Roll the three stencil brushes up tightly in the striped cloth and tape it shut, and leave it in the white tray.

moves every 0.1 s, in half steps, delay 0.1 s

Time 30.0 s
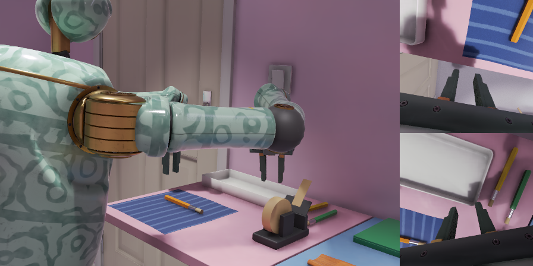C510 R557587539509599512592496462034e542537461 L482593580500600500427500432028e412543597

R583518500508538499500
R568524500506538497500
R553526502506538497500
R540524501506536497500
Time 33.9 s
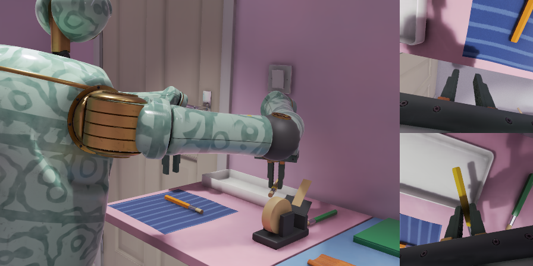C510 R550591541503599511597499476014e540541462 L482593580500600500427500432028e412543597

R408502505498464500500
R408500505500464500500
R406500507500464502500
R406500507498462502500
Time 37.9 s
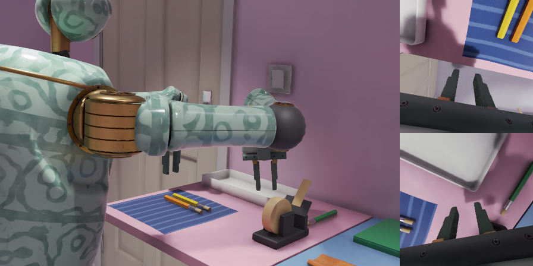C510 R553590530512599497597488478031e542535459 L482593580500600500427500432028e412543597

R592504475497536492500
R588508477497536492500
R576518479497536492500
R564524482497536492500
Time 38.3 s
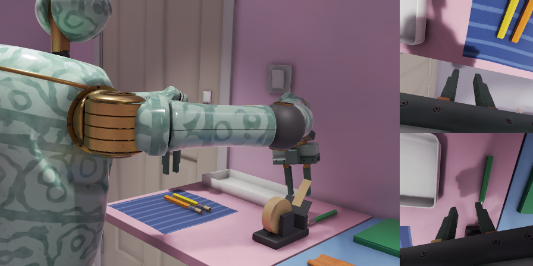C510 R572593525515598490586482452034e542536461 L482593580500600500427500432028e412543597

R551526486499536492500
R537526489499534492500
R521518493497528494500
R510510497498518496500
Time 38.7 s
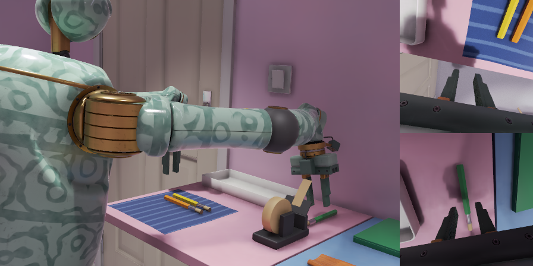C510 R581598522516597484570478432034e539538466 L482593580500600500427500432028e412543597

R502504498500508498500
hold
hold
hold
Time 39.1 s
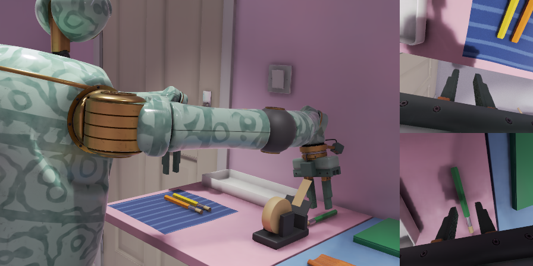C510 R581599522516597483567477430034e539539466 L482593580500600500427500432028e412543597

R500510500
R502522498500498500500
R500524498
R500518500
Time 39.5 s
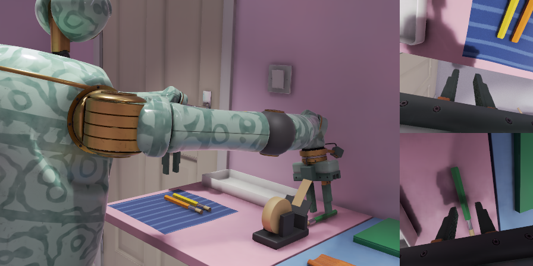C510 R582603522516597483568477431034e539541467 L482593580500600500427500432028e412543597

R500512500
R498508500500500500484
R498504498
R500502498500500500481
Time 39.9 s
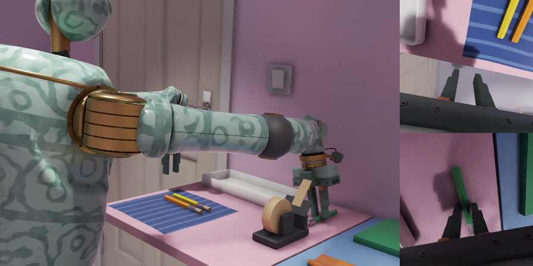C510 R581605522516597483568477431018e538542467 L482593580500600500427500432028e412543597

R500502498
hold
R500504500
hold
hold
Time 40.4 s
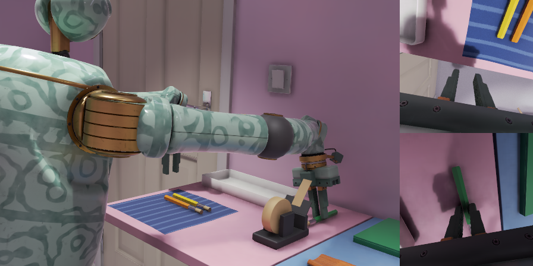C510 R581605522516597483568477431013e538542467 L482593580500600500427500432028e412543597

hold
R500496500502498500500
R498484500500496500500
R495462505500484502500
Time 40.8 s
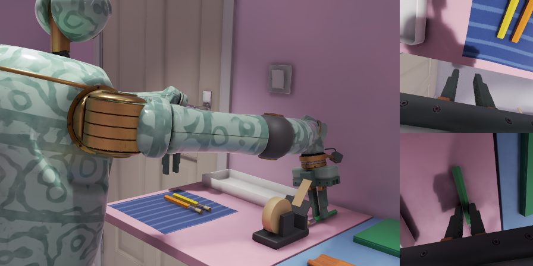C510 R582604522516597484569477432013e539541467 L482594580500600500427500432028e412543597

R486446514500472504500
R475438525501466506500
R464438537499464506500
R449448548499462506500
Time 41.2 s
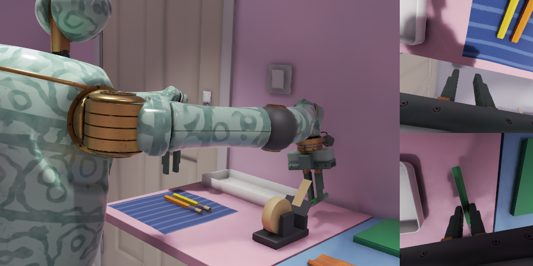C510 R577591527516598488585480450013e539536467 L482593580500600500427500432028e412543597

R436464556501462506500
R427480559501464506500
R417492560499464506500
R412498555499462506500
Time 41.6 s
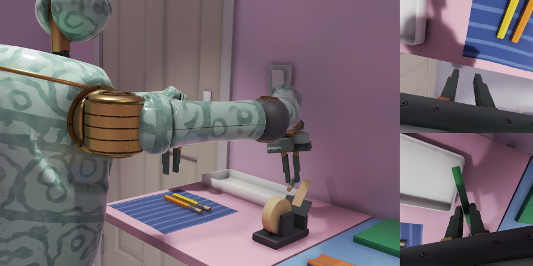C510 R561586540514599492596484477013e535534474 L482593580500600500427500432028e412543597

R409500545501462508500
R406500536501462508500
R403500530501462506500
R398502524501464506500
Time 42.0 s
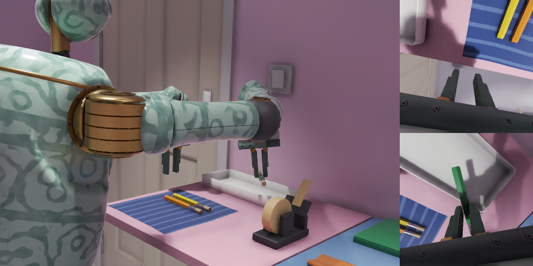C510 R540586549511599496599489506013e533535478 L482593580500600500427500432028e412543597

R397504515499464508500
R398512504499462508500
R401522498501462508500
R413532494501464506500
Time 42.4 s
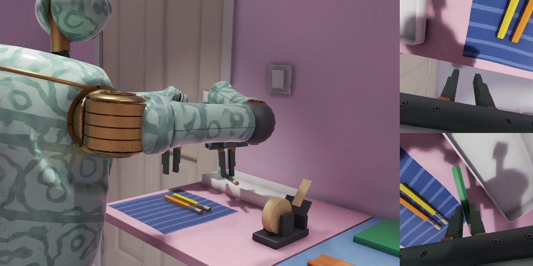C510 R517589551507600499594494534013e531538481 L482593580500600500427500432028e412543597

R425540493499464506500
R443544493499462506500
R459546493499464508500
R477542495501470506500
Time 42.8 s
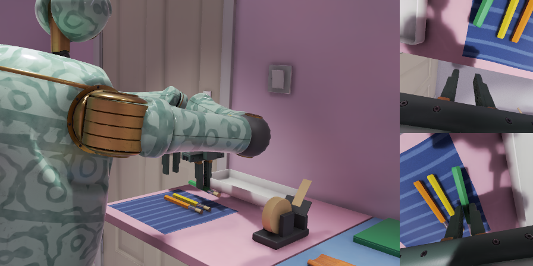C510 R504599549502600500581499559013e529547481 L482593580500600500427500432028e412543597

R489532495500476504500
R496520498500488502500
R500512500
R500506498
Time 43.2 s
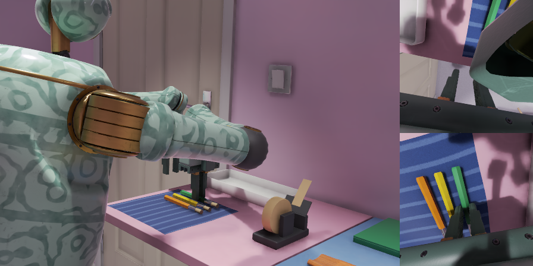C510 R503604549500600500574500568013e528552481 L482593580500600500427500432028e412543597

R500502498500500500510
R500502500500500500506
R500500500
hold
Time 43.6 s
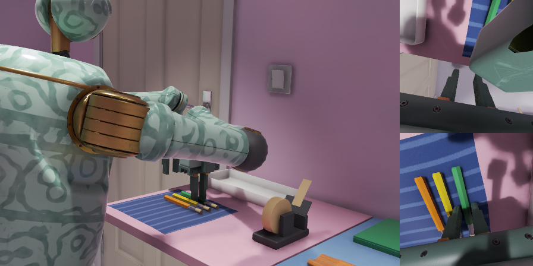C510 R503605549500600500574500568019e528552481 L482593580500600500427500432028e412543597

hold
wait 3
R500490498 L501500494
R500480498 L507504489
R505474493 L514510482
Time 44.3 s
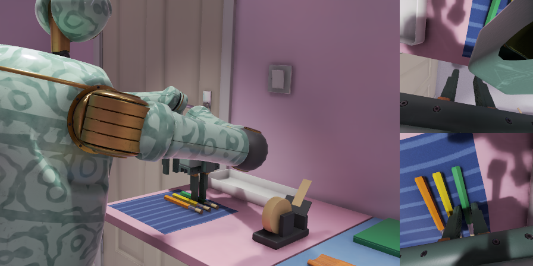C510 R503603549500600500574500568019e528551481 L483594579500600500427500432028e413544597

R516474486500500500509 L519516477
R539484469 L523520473
R561498452 L525522471
R570510445 L523522471500502500500
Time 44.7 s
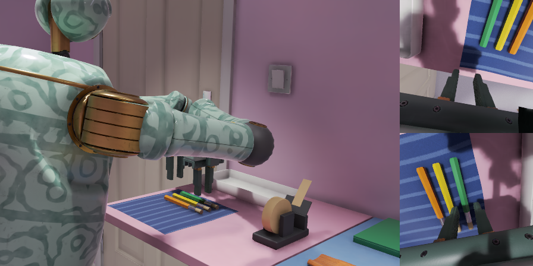C510 R509599544500600500574500568028e534549473 L487598574500600500427500432028e418546594

R566514450 L517518478
R546510464 L510512485
R524506481 L505506491
R509502493
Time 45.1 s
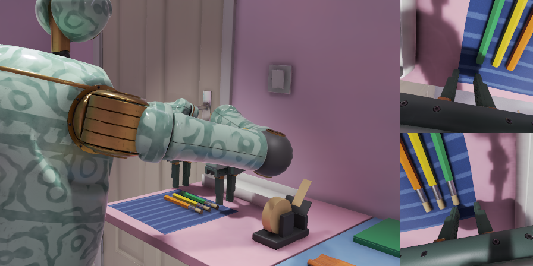C510 R522602535500600500574500568028e538550464 L491602570499600500426499433028e422548592

hold
R498500498
hold
R498500500 L500500500
